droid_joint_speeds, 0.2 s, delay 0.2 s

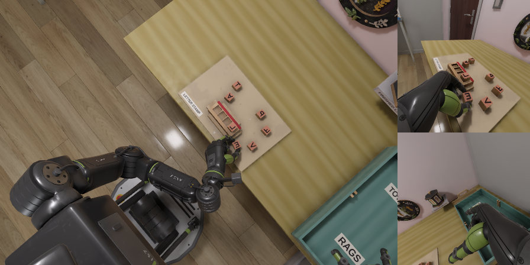R joints 18 63 19 122 -113 80 -90, 471 -356 315, 49 67 -56, 73 -67 -15, 72, tips 15 -12 123, 16 105 124, 7 43 75, -10 40 66, -21 39 60. L joints 22 -2 -58 103 -40 -108 131, 465 5 36, 68 -20 -71, -28 -96 0, 12, tips 15 -28 125, 16 -67 125, 7 -44 74, -10 -40 66, -22 -39 60. Torso joints 390. Base. Camera 319 19 988, 9 10 -99, 75 -66 0

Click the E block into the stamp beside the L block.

[0.00, 0.00, 0.00, 0.00, 0.00, 0.00, 0.00, 0.25, 0.000, 0.000, 0.000, 0.000, 0.000, 0.000, 0.000, 0.000, 0.000, 0.000, 0.000, 0.000, 0.000, 0.000, 0.000, 0.00, 0.00, 0.00, 0.00, 0.00, 0.00, 0.00, 1.00, 0.001, -0.021, -0.013, 0.004, 0.020, -0.013, 0.000, -0.003, -0.005, 0.000, 0.000, -0.005, 0.006, 0.001, -0.002, 0.000, 0.000, 0.000, 0.00]
